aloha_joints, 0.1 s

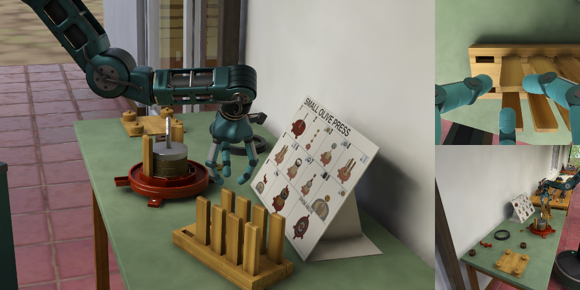R joints 66 30 65 40 -104 81, 325 -380 170, 0 0 -100, -76 -65 0, 37, tips 0 -27 153, 23 13 153, -23 13 152. Torso joints 834. Base. Camera -813 -987 723, 82 46 -35, 50 -87 3
[1.147, 0.530, 1.133, 0.690, -1.823, 1.415, 0.25, 0.000, -0.027, 0.153, 0.023, 0.013, 0.153, -0.023, 0.013, 0.152, 0.834, 0.000, 0.000, 0.000]

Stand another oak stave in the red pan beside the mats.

[1.156, 0.543, 1.105, 0.685, -1.814, 1.392, 0.24, 0.000, -0.027, 0.152, 0.024, 0.014, 0.153, -0.023, 0.014, 0.152, 0.834, 0.000, 0.000, 0.000]
